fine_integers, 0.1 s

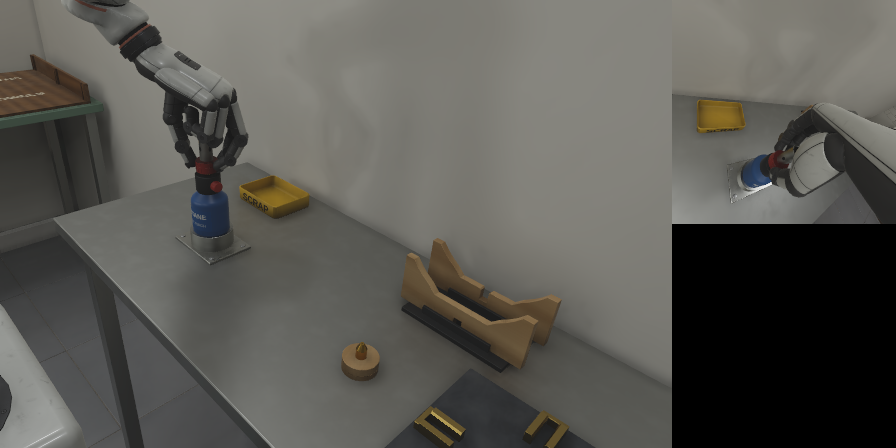R 535 201 174, -1 -1 -100, 73 -69 0, 28, tips 23 40 177, 34 89 178, 9 90 178, -14 58 81, -31 59 73. Base. Camera 103 -529 525, 63 60 -50, 71 -70 5
53514,20064,17431,28780,12421,-247,2823,2263,3987,17671,3380,8930,17821,914,8951,17771,-1388,5827,8086,-3078,5892,7319,0,0,0

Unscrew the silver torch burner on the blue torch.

53353,19959,17451,25592,18167,-142,1371,2203,5962,17167,3199,7942,17536,891,8189,17484,-1446,5928,8002,-3070,5980,7252,-2,-2,1
